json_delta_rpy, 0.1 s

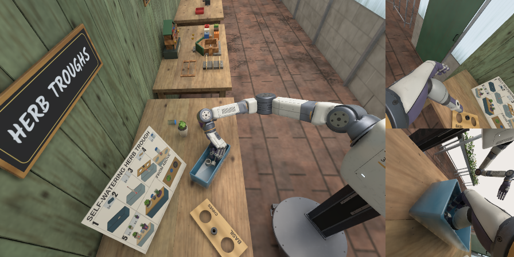R 479 -450 37, 44 33 -84, -57 82 2, 4, tips 15 33 124, 16 61 125, 6 43 74, -10 40 66, -22 39 59. L 559 158 314, 51 -77 -39, -80 -59 11, 96, tips 15 12 123, 21 -106 124, 4 -106 125, -13 -107 122, -28 -104 102. Camera 724 -16 859, -20 -62 -76, -91 40 -8

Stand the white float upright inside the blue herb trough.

{"right": {"position": {"x": 0.3, "y": 0.1, "z": -2.4}, "grip": 0.05, "middle": {"middle_x": 0.1, "middle_y": 1.0, "middle_z": 0.2}}}
